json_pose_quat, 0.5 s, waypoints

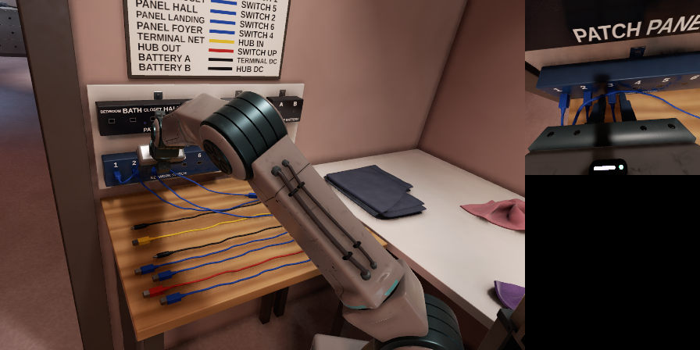R 624 -492 116, 40 -57 -72, -82 -57 -1, 24. Base. Camera 300 335 555, 2 -89 -45, -99 -8 11
{"arm": {"position": [0.624, -0.492, 0.116], "rotation": [0.172, 0.819, -0.433, 0.335], "gripper": 0.024}, "base": [0.000, 0.000, 0.000]}

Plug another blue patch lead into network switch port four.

{"arm": {"position": [0.577, -0.415, 0.120], "rotation": [0.112, 0.884, -0.303, 0.338]}}
